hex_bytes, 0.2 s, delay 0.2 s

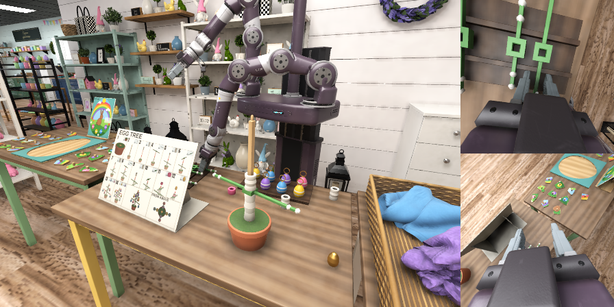R -284 45 1153, -71 66 -24, -33 0 94, 56. L -140 483 1035, -35 92 15, 40 0 92, 30. Base. Camera 1269, 0 36 93, 100 1 0

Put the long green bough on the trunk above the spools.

8008008008008008006748038067F3800800800FFF800800800
